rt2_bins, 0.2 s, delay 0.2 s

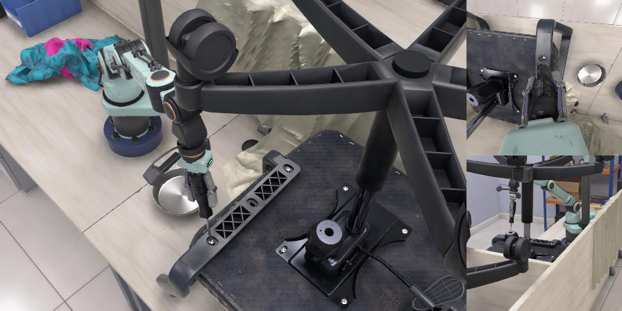R 460 237 1128, 17 9 -98, -40 -90 -16, 29. Camera 910 288 1828, -61 1 -79, 1 100 0

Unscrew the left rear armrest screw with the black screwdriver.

0 129 128 128 132 131 103 200
